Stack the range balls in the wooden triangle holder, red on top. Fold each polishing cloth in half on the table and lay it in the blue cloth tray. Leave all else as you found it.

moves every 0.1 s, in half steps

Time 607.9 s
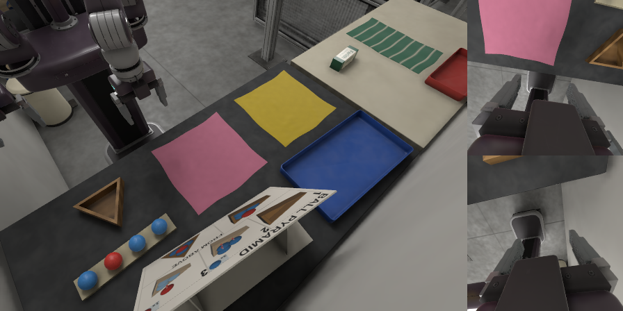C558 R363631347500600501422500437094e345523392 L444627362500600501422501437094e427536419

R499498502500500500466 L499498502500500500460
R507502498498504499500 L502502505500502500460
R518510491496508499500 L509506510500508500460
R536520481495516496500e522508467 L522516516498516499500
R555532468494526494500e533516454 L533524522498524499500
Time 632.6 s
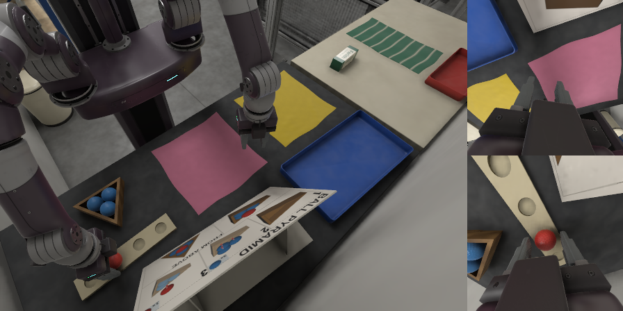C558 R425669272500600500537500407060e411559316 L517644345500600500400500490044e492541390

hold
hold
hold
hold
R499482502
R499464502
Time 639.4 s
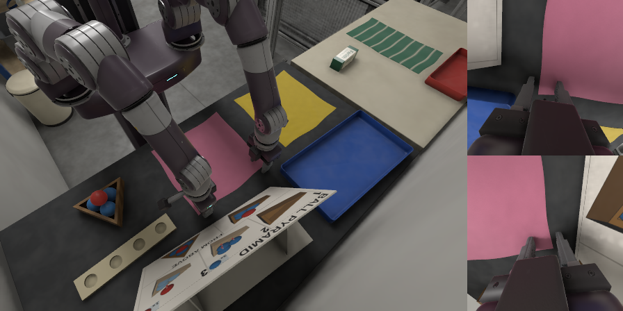C558 R479674309498600503561503421044e445565336 L525673345498600502439497579043e503562380

R496506505 L493506508
R492504510500500500489 L492504512500500500490
R489504513 L488504517
R489502513501500498487 L489504513500500500489
R489502513 L489504515
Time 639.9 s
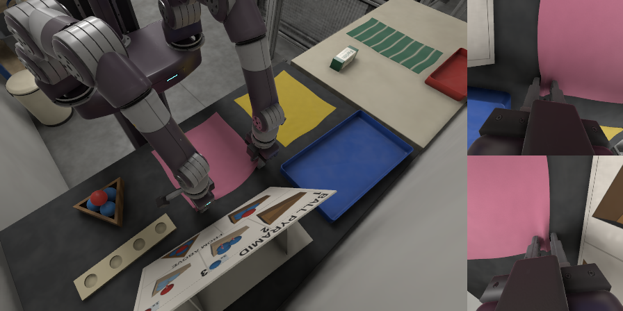C558 R478674312498600503561503421021e444563337 L523673348498600503439497579022e502561381

R493504508500500500490 L492504510500500500490
R492504510 L490504511
R494502506500500500494 L493502508500500500494
R493502508500500500494 L492504510499500502494
R496504505 L496504505
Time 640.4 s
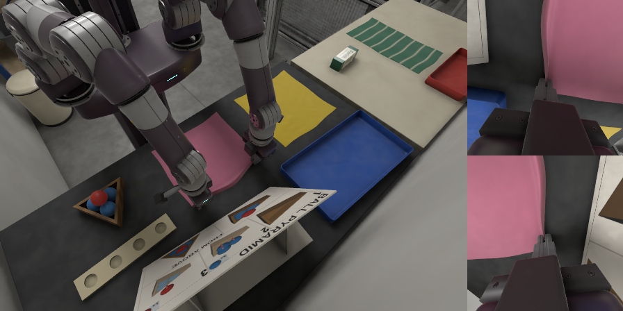C558 R477674313498600503561503421003e444562338 L522673349498600503439497579003e501559382

R496504507
hold
hold
R490488511502500501500 L490488511502500501500
R483470520504500501500 L485470520
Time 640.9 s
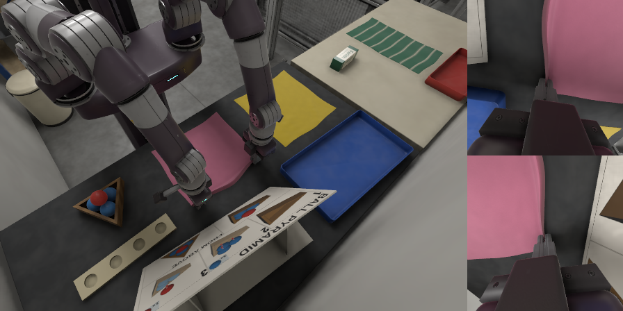C558 R476674314498600503561503421003e443561339 L521673350498600503439496579003e501558382

R478444528 L478444526502500501500
R471430537503500503500 L471430537503500503500
R462432549505500504500 L461432548505500504500
R455440559505500504500 L455440559505500504500
R447454569507500504500 L448452567507500504500
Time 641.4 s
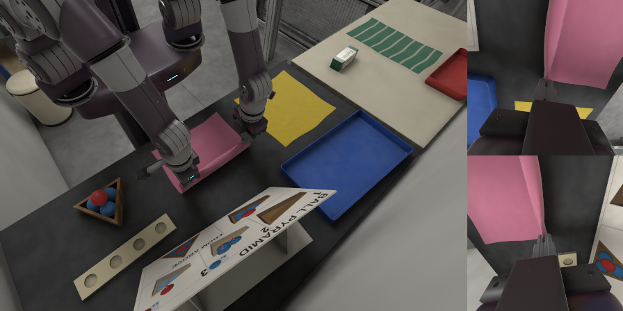C558 R468658325496600505561507421003e435545347 L513657361496600505439494579003e494543392

R440466577506500506500 L441464575507500504500
R437482580508500507500 L437482580508500507500
R434498581508500507500 L434498581510500508500
R440520579510500508500 L438520578510500508500
R441536575510500508500 L441536575508500507500
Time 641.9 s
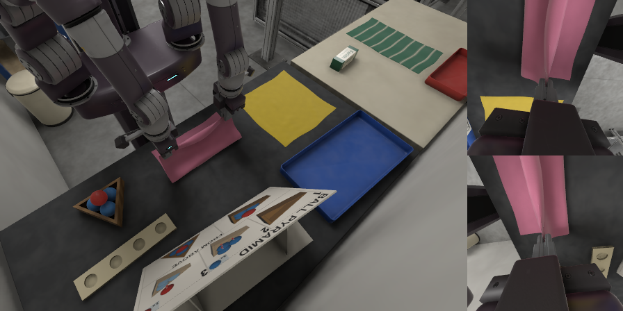C558 R451655346491599512561515422003e428537356 L497654382491599512440485578003e487535400

R445546570510500508500 L447546571508500507500
R451550564511500506500 L451548564510500508500
R460550550509500505500 L459550552510500508500
R468548538508500507500 L470548538509500505500
R478540526508500507500 L478540526507500504500
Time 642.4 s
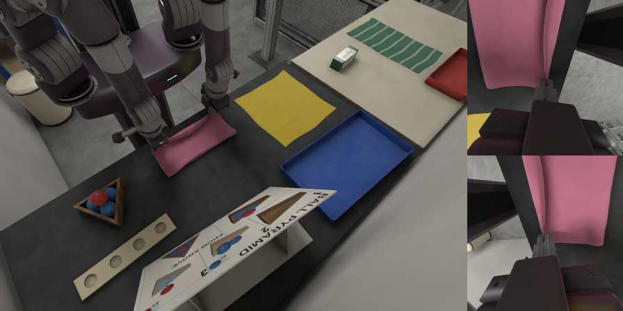C558 R439669361485597520559525424003e434545357 L485668397485597520441475577003e489544394

R485530518505500504500 L485530518505500504500
R490516509504500501500 L492516512
R496504505503500499540 L496504505500500500540
R497500503500500500540 L497498501500500500540
R499500502500500500540 L500498500500500500535
